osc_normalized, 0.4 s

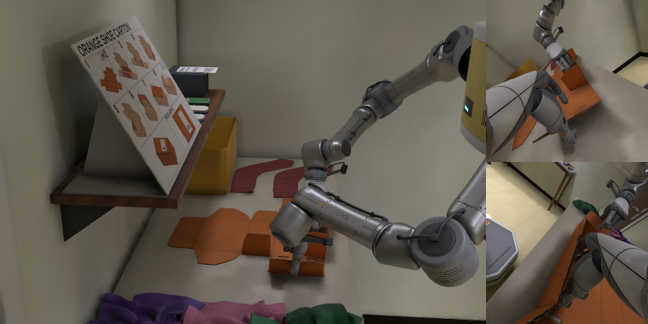R 458 -186 17, 2 2 -100, 9 100 2, 100, tips 9 -7 134, 25 109 136, 7 109 135, -11 109 131. L 538 42 50, -3 -23 -97, 12 96 -23, 28, tips 13 -14 126, 18 -69 124, 6 -47 80, -11 -43 71. Base. Camera 673 1338 803, 0 -94 -35, -100 -1 1

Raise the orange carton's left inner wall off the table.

[0.000, 0.000, 0.000, 0.000, 0.000, 0.000, -1.00, 0.000, 0.006, 0.000, 0.000, 0.000, 0.000, 0.000, 0.000, 0.000, 0.000, 0.000, 0.000, 0.010, 0.011, -0.006, 0.000, 0.000, 0.000, 0.53, 0.000, 0.000, 0.000, 0.001, 0.035, 0.001, 0.000, 0.000, 0.000, 0.000, 0.000, 0.000, 0.000, 0.000, 0.000]
